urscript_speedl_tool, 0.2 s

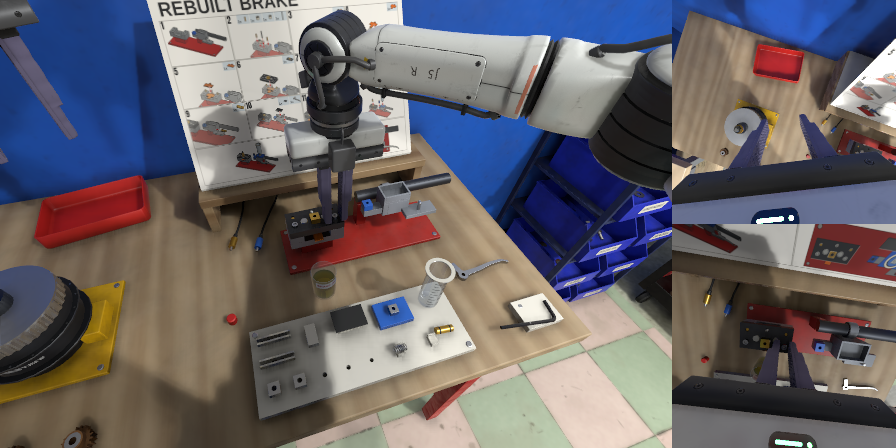R -2 385 374, 0 100 0, 96 0 28, 16. L -341 194 307, -18 97 18, 71 0 70, 58. Base. Head 0 48. Camera 481, 0 74 67, 100 0 0

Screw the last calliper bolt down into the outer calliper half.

speedl(in_tool([0.000, 0.000, 0.000, 0.00, 0.00, 0.38]), a=5) # right
rq_move(255) # right
speedl(in_tool([0.000, 0.000, 0.000, 0.00, 0.00, 0.00]), a=5) # left
rq_move(140) # left
set_base([0.000, 0.000, 0.00])
set_head([0.00, 0.00])
